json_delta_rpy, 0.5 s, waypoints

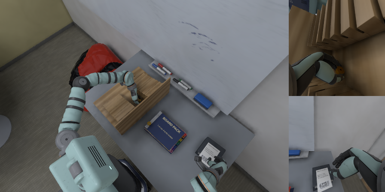R 549 -300 1036, 32 39 -86, 77 -64 0, 12, tips 13 27 104, 18 52 105, 4 52 105. L 582 256 775, 34 -25 -91, 64 77 3, 17, tips 13 -24 104, 21 -56 106, 5 -52 105. Base. Camera 307 -203 1872, 26 37 -89, 72 -69 -8

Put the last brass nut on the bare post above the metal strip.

{"right": {"position": {"x": 0.0, "y": 0.2, "z": 0.0}, "grip": 0.16, "thumb": {"thumb_x": -0.1, "thumb_y": -0.2, "thumb_z": 0.0}, "index": {"index_x": 0.0, "index_y": 0.1, "index_z": 0.0}, "middle": {"middle_x": 0.0, "middle_y": 0.1, "middle_z": 0.0}}, "left": {"position": {"x": -2.9, "y": 0.4, "z": 20.0}, "grip": 0.03, "thumb": {"thumb_x": 1.0, "thumb_y": -7.9, "thumb_z": -2.0}, "index": {"index_x": -0.9, "index_y": 5.3, "index_z": -1.3}, "middle": {"middle_x": 0.0, "middle_y": 2.8, "middle_z": -0.9}}, "base": {"forward": 0.1, "left": 0.2, "turn_left": 0.0}}
